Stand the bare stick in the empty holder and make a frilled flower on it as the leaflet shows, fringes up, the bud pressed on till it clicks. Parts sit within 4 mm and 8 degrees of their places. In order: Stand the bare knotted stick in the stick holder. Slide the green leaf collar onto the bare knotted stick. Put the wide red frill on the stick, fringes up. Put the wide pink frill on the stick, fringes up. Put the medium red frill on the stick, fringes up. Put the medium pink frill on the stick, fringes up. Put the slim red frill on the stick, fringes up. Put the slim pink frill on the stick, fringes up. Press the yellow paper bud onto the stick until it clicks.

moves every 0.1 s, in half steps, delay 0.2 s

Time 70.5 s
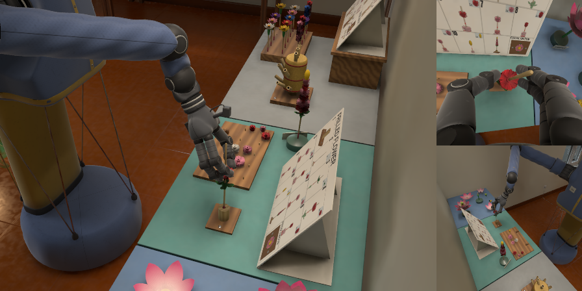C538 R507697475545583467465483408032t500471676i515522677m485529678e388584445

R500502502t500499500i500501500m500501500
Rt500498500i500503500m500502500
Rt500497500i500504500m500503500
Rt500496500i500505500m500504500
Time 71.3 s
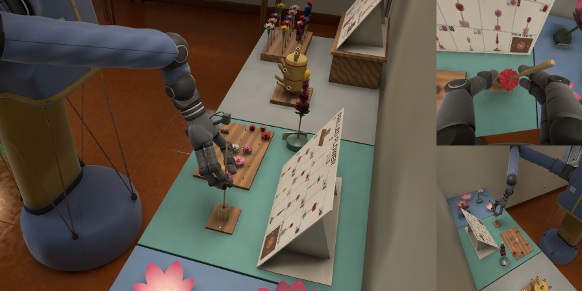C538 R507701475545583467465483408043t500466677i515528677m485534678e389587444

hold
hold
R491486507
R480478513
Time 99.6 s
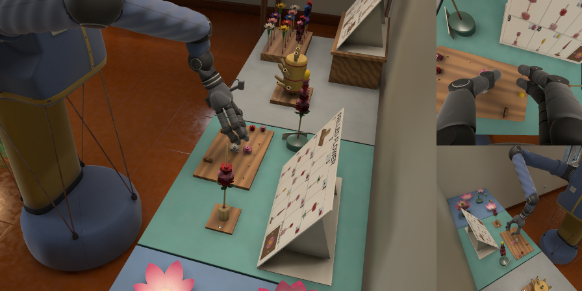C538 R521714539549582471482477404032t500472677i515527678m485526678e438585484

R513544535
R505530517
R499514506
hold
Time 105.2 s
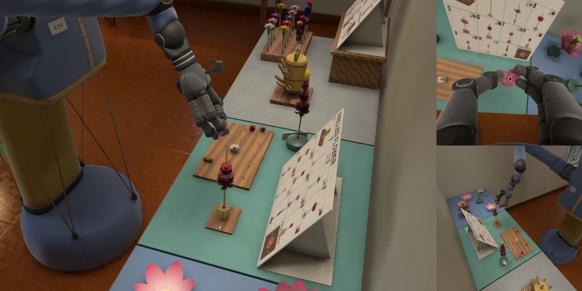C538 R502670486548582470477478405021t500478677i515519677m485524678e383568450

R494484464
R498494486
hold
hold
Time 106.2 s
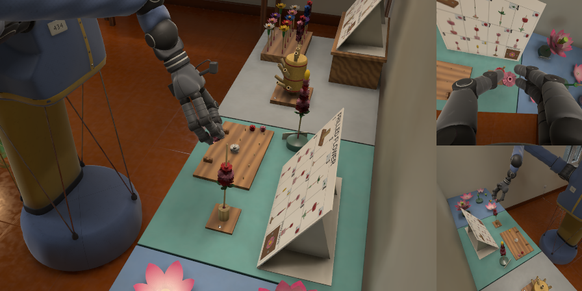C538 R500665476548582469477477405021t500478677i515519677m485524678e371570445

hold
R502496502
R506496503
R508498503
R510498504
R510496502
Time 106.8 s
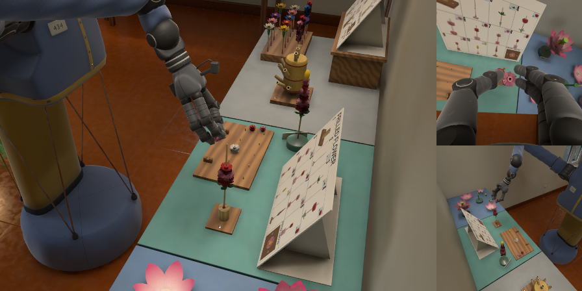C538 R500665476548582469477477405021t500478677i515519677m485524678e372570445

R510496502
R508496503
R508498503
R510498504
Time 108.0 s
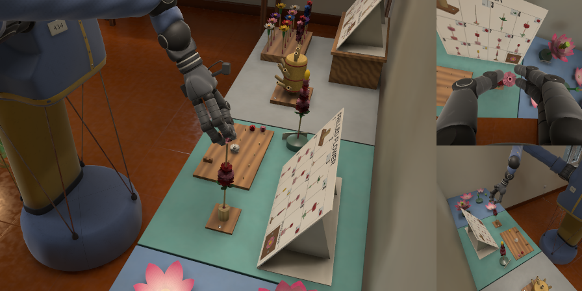C538 R507666476548582469477478405021t500478677i515519677m485524678e377570447

R500504502
R498504502
R500504502
R499506504
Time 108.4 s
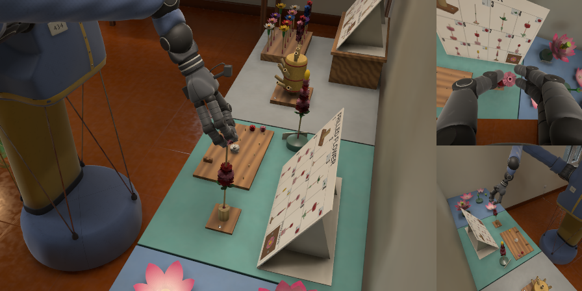C538 R508667475548582469477477405021t500478677i515519677m485524678e378571447

R499506504e502502500
R499504504e502502500
R499498504500500500500
hold
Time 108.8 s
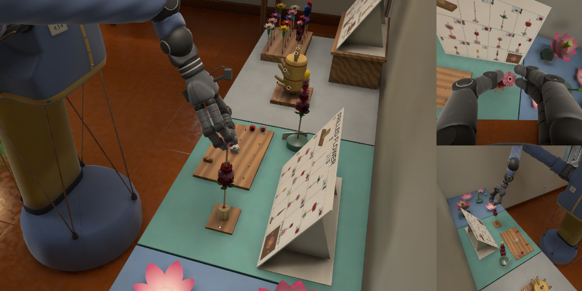C538 R508669475548582469477477405021t500478677i515519677m485524678e379571447

hold
R497516504
R497536504
R497556504
R495562503
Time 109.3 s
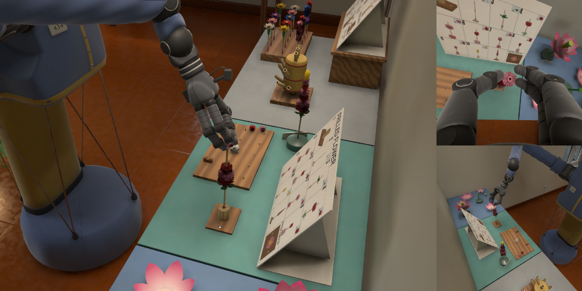C538 R508671476548582469477477405021t500478677i515519677m485524678e379572447

R495550503
R495532503t500503499m500495499e507518495
R497514504t500501500m500498500
Rt500499500i500501500m500501500
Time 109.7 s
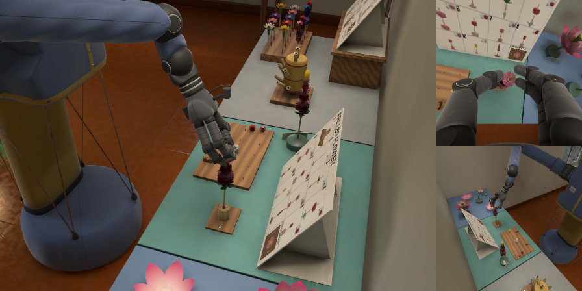C538 R507682476547582469477477405021t500478677i515519677m485524678e382578445

Rt500498500i500503500m500502500
Rt500497500i500504500m500503500
Rt500496500i500505500m500504500
Rt500494500i500506501m500505500
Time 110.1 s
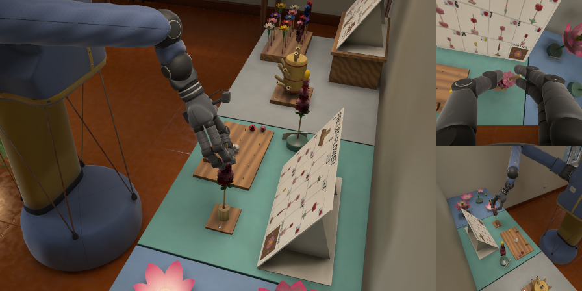C538 R507686476548582469477477405024t500476677i515519677m485525678e383578445

Ri500506501m500502500
hold
hold
hold
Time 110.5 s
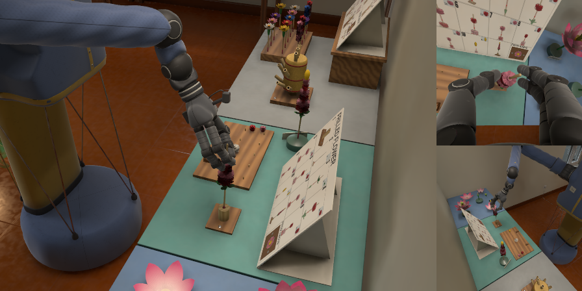C538 R507686476548582469477478405033t500471677i515525677m485529678e383578445

Ri500501500
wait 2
R489486506
R489474508
R515466509
R551470510
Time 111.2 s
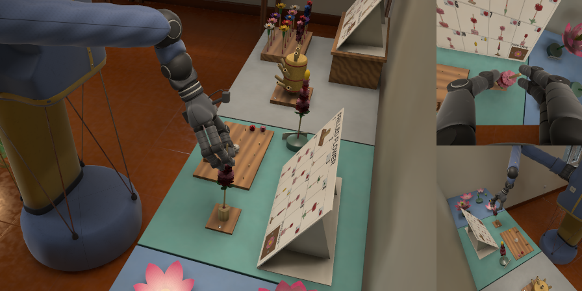C538 R507685476548582469477478405037t500470677i515528678m485529678e382578445

R579488525498500502500
R586508543495500503500t500505500i500496500m500495500e595494550
R574522565t500506500m500494500e598498557
R553526582496500501500t500506500i500495501m500494500
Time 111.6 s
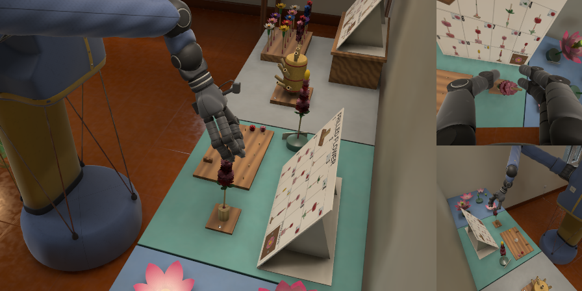C538 R516680478547582469477477405037t500470677i515529678m485529678e390576450

R532530590i500495500m500495499
R520532597498500500500t500506498i500496499m500495499
R510532599t500501500i500499500m500499500
R503534602498498502500i500499500e568508556
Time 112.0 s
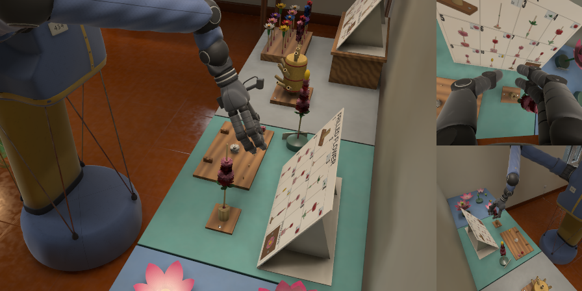C538 R529686494545582466477474406025t500476677i515524678m485523678e410575462

R499532603m500501500e565506559
R495532603e563510559
R492534600e561514559
R492534600
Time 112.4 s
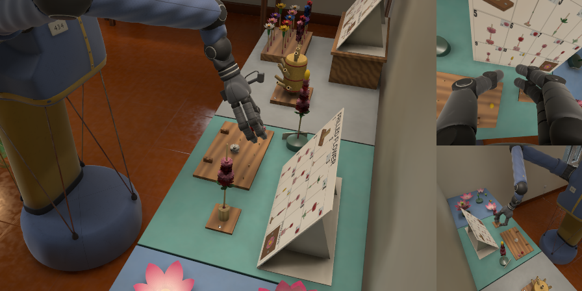C538 R531693513545582466478473406022t500478677i515522678m485521678e425576475

R494532598
R494534600
R493536602
R496536599498500500500
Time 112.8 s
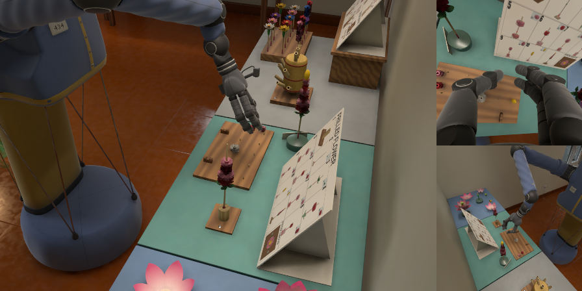C538 R529701534545582466478473406022t500477677i515521678m485522678e438578489

R498538599e556516590
R502538598e551494610
R506540596e547502609
R511544593
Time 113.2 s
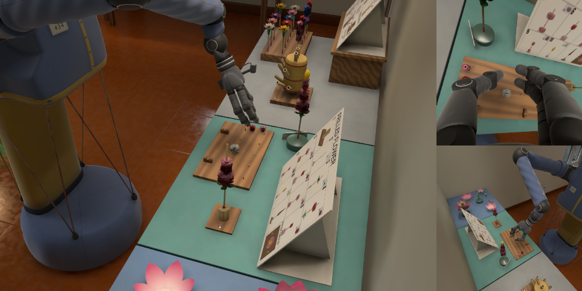C538 R529711558545582465478472407022t500477677i515521678m485522678e451582506

R514550577500500500500
R516548561498500500500
R511540542
R504528523
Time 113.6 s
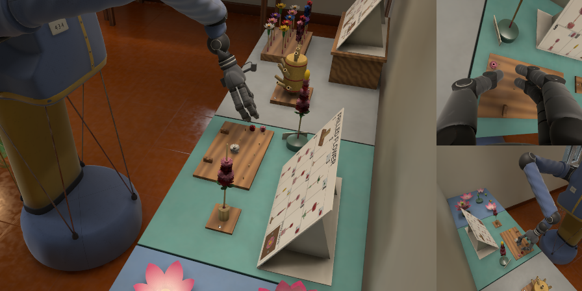C538 R531719575545582464478472407022t500477677i515521678m485522678e461586527

R501514508
hold
hold
hold
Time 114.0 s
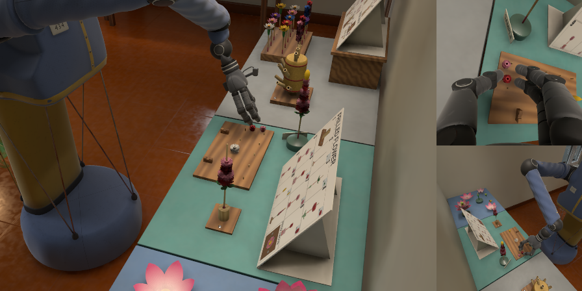C538 R533728582545582464478471407022t500477677i515521678m485522678e465592534

hold
hold
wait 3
R498508498
R497518491
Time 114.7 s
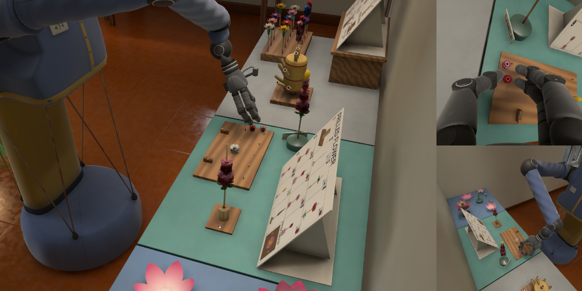C538 R534728582545582464478471407022t500477677i515521678m485522678e465592534

R497524491
R499524496
R500520500
R500512502
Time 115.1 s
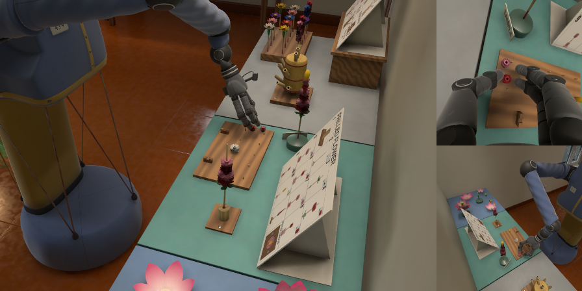C538 R533732581545582464478471407022t500477677i515521678m485522678e465595533

hold
hold
Rt500505500i500496500m500497500
Ri500495500m500496500
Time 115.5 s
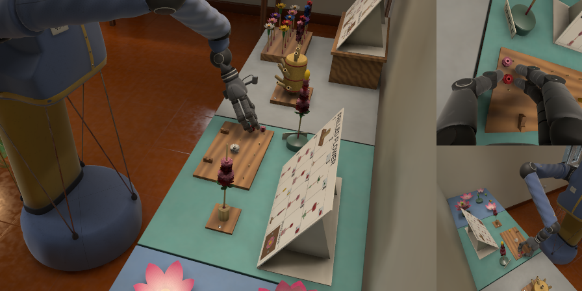C538 R533735580545582464478471407022t500477677i515521678m485522678e466597533

R500500502t500506500i500495500m500496500
Rt500504500i500495500m500496500
Rt500502499i500499500m500499500
Rt500504498i500498499m500496499
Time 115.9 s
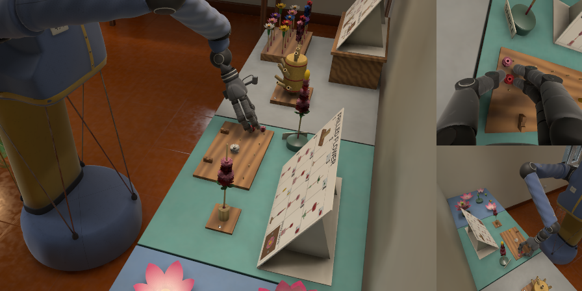C538 R533735580545582464478471407014t500482677i515517678m485519678e466597533

R498498502t500505497m500495498
Rt500506498i500497499m500494498
hold
Rm500493498
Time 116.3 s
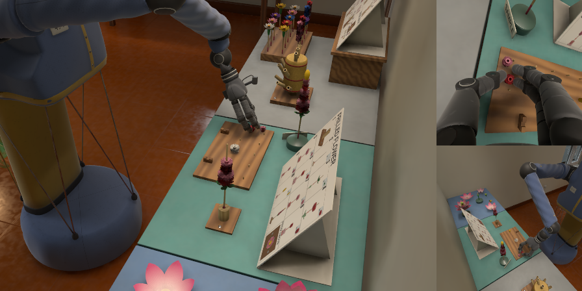C538 R533735580545582464478471407011t500484676i515514677m485519678e466597533

hold
hold
R500482502
R498464498
R491446482
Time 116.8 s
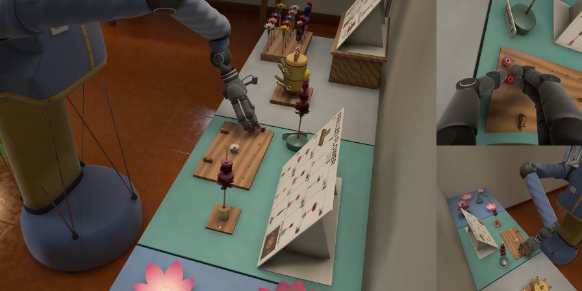C538 R533735580545582464478471407009t500484676i515512677m485519678e466597533

R484434461e473448457
R480432440e463444439
R476432425
R471438418
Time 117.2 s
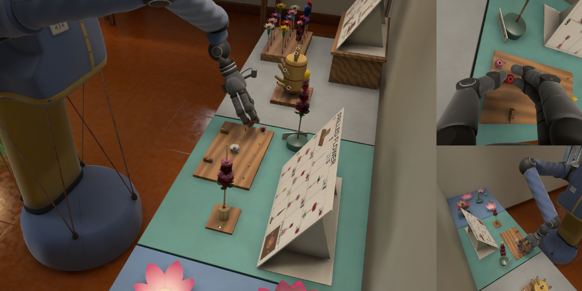C538 R532725576545581464478471407009t500484676i515512677m485519678e462589528

R471440416
R471442416
R474442415e438460419
R474444415500500502500e436462422
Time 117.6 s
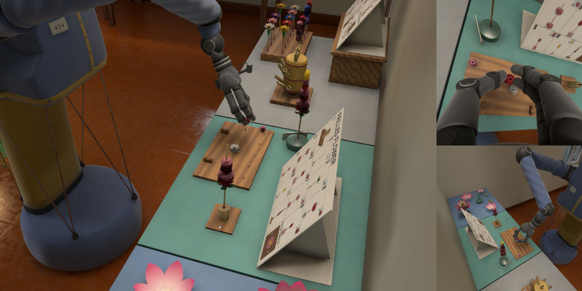C538 R526713561546581464478471407009t500484676i515512677m485519678e451578511

R474444415
R472444412
R472444412
R472442414
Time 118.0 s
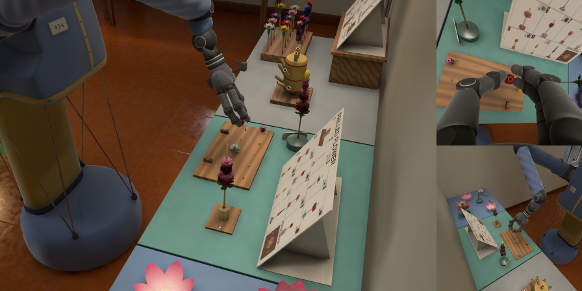C538 R520699540545582465479472407009t500484676i515512677m485519678e436569493

R471442416e419476436
R471440418
R471440418
R470442414
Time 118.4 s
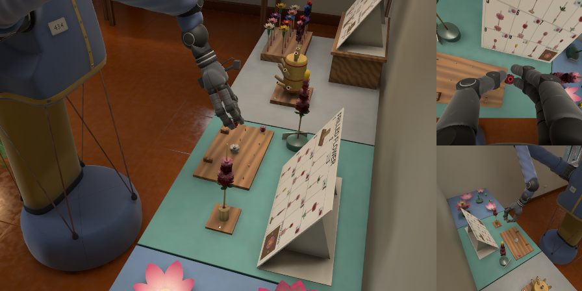C538 R514689523545582465479472407009t500484676i515512677m485519678e418563477

R470446414e414492443
R472446414
R471448416498502500500
R475456419
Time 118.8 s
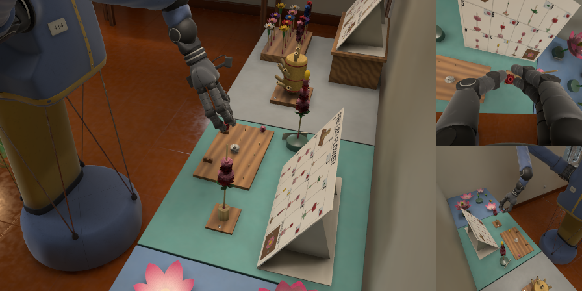C538 R507675501545582465479472407009t500484676i515512677m485519678e398560464

R480466426e433512463
R489478443e452510474
R496488463
R499494484
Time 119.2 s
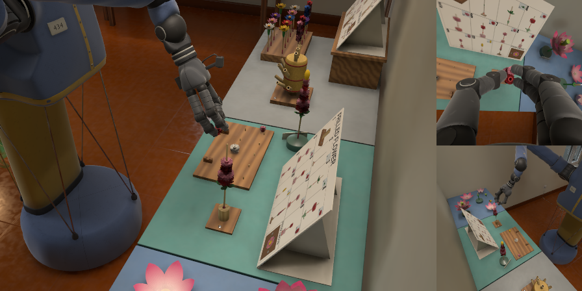C538 R501667483545582464478471407009t500484676i515512677m485519678e381560454

hold
R498496502
Rt500504499m500492497
hold
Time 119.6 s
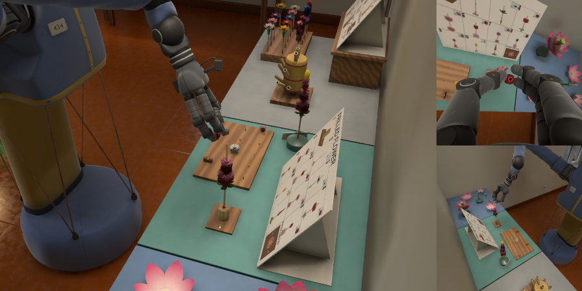C538 R501665478545582464478471407009t500484676i515512677m485519678e378561452

R499498504
hold
hold
hold
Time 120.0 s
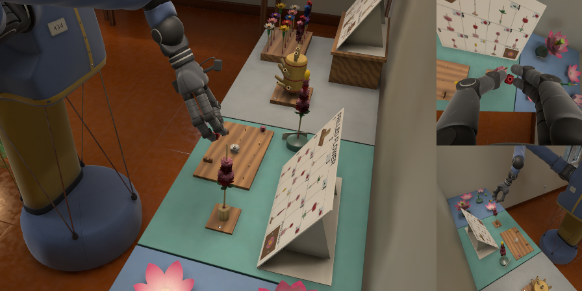C538 R501665478545582464478471407010t500483677i515512677m485519678e377561452

hold
R502496502
R508496501
R510498500
R510498500
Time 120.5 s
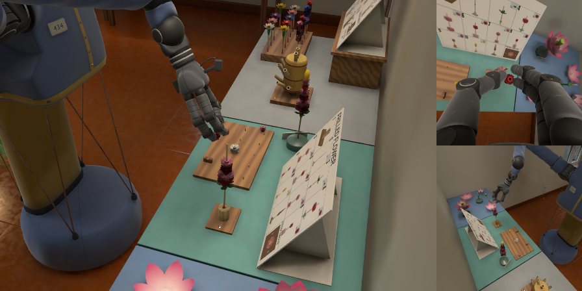C538 R501665478545582464478471407010t500483677i515512677m485518678e378561453

R508496499
R508496499
R508498499
R508498501
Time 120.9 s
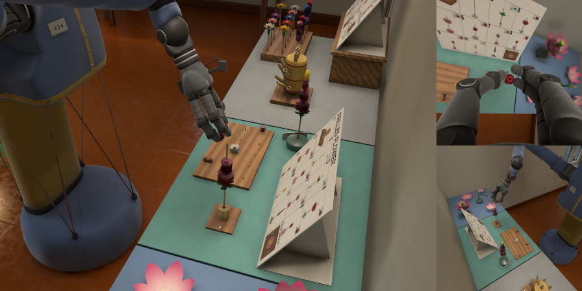C538 R504665477545582464478471407010t500483677i515512677m485518678e379561453

R508498501
R508498499
R508498499
R508500499
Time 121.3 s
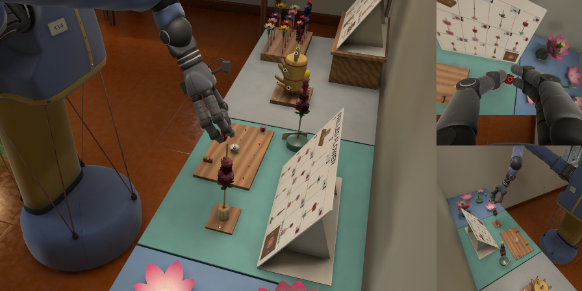C538 R506666477545582464478471407010t500483677i515512677m485518678e381562453

R508502501
R506502503
R504502503
R500504502
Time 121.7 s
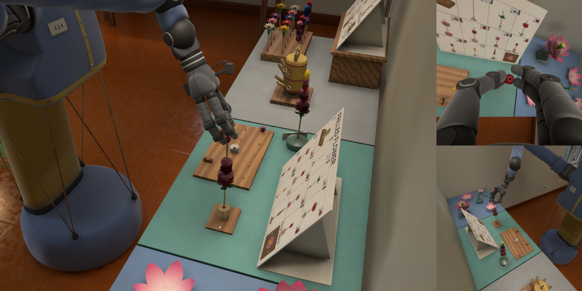C538 R507666476545582464478471407010t500483677i515512677m485518678e382563453

R498506502
R499506504
R499504504
R499504504
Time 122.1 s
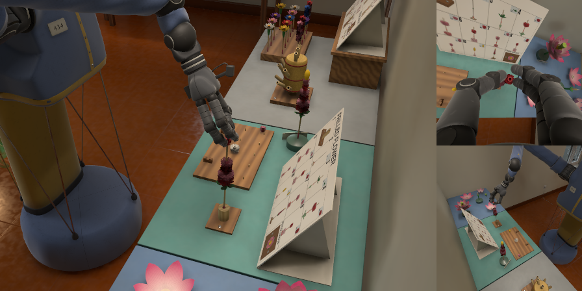C538 R508668476545582464478471407010t500483677i515512677m485518678e383563453

hold
R498500502
hold
hold
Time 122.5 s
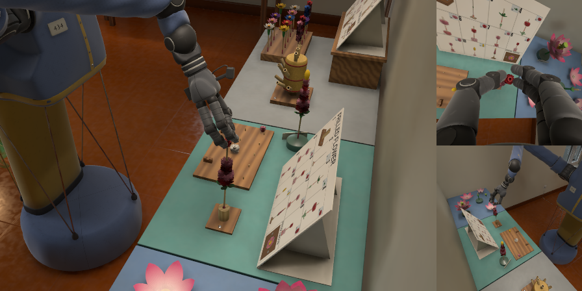C538 R508669476545582464478471407010t500483677i515512677m485518678e383564453

R499510504
R497526504
R495538503e509536483
R493538505e508550475
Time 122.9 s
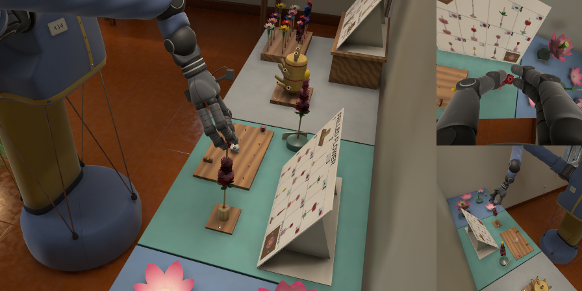C538 R508671476545582464478471407010t500483677i515512677m485518678e384565453

R495532503e506544479
R497522504t500504499m500495499
Rt500501500m500498500
Rt500499500i500501500m500501500
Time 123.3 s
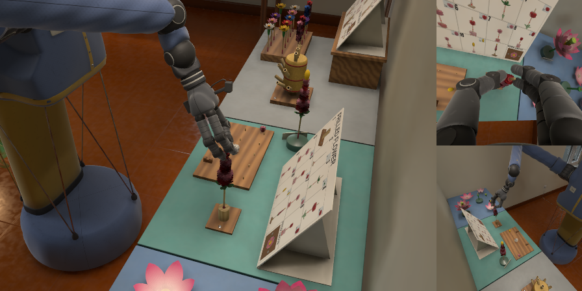C538 R507680476545582464478471407010t500483677i515512677m485518678e386572450

Rt500498500i500503500m500502500
R500498502t500497499i500504500m500503499
Rt500496499i500505500m500504499
Rt500494500i500508501m500505500
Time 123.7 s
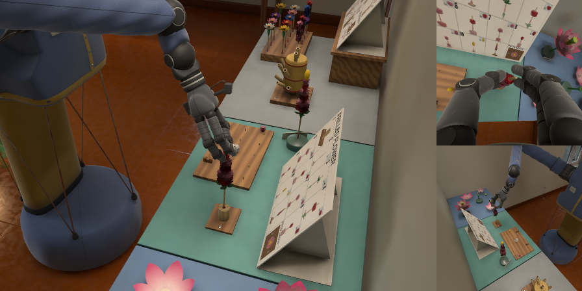C538 R507680476545582464478471407012t500482677i515513677m485520678e386573449

Rt500495500m500502500
Ri500505501
hold
hold
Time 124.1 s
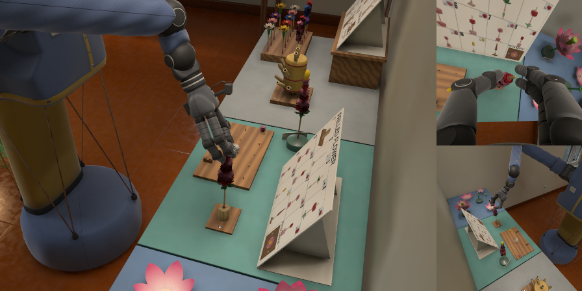C538 R507681476545582464478471407025t500476677i515521678m485524678e386573449

Ri500501500
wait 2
R489486504
R487476506
R518476503500502500500
R555490501500504500500
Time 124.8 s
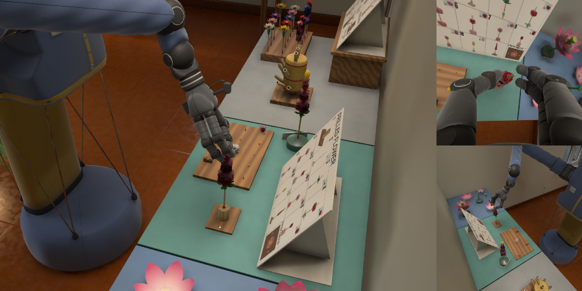C538 R506679476545582464478471407026t500475677i515523678m485524678e385573449

R579514515498508500500
R581532536498512500500t500502500i500498500m500497500e603510552
R569540562498512500500t500505498i500497499e607510562
R552540580498512500500t500502500i500499500e603514566
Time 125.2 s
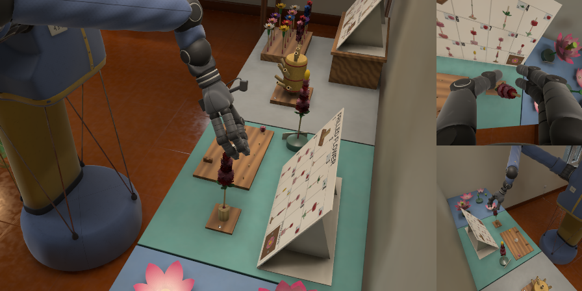C538 R518680478543582462474471408026t500475677i515523678m485524678e394572454

R536538591498512498500t500505498i500496499m500497499e596518567
R524538597498510498500t500498501i500501500m500501500e589518565
R518538600500508500500t500504499i500497499m500496499e582518566
R512536599500508500500t500498501i500501501m500501501e576518569
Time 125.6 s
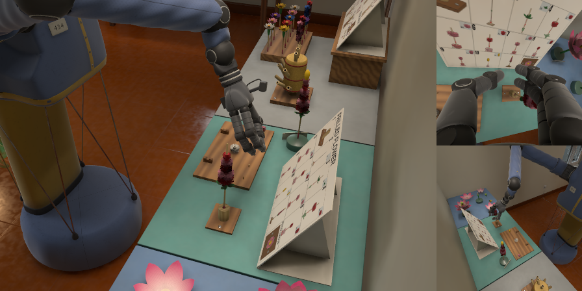C538 R529689494540581457465470411019t500479675i515520677m485521677e417574468

R510532601500506500500i500501501
R505532604500506500500t500497501e569502586
R505530604500506500500e566486602
R505528604500506500500e563500596
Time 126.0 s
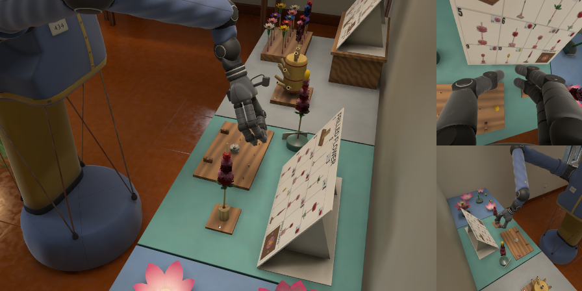C538 R532697516537581455461470413020t500478676i515521678m485521678e433577483

R503528602500506500500e559522583
R503532602500506500500e558532580
R506532598500508500500e555530586
R508530597500508500500e547506607
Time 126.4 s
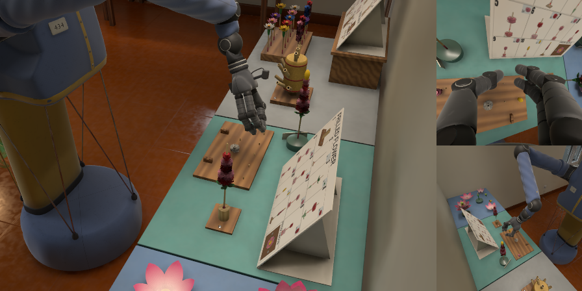C538 R533704538535581453456470415021t500477676i515521678m485521678e447576504

R512530597500508500500e542506612
R514534602500508500500e542528600
R518540598500508500500e542548590
R523542593500508498500e540556590
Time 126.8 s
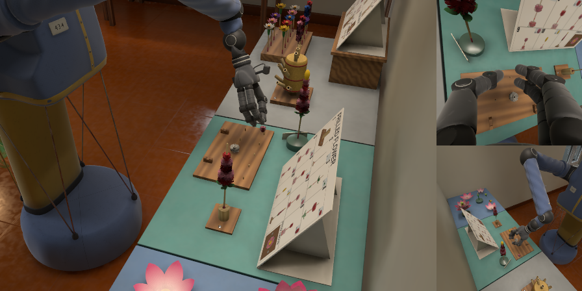C538 R536712559532581451451470418021t500477676i515521678m485521678e458578526

R525546579500508498500e533558581
R526546565500506498500
R519540542
R511530522
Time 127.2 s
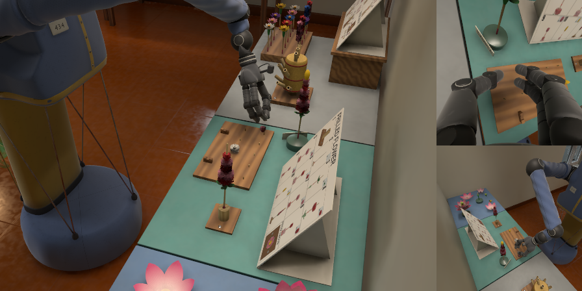C538 R542722577529581449446470421021t500477676i515521678m485521678e466589546

R503514507
R498504502
hold
hold
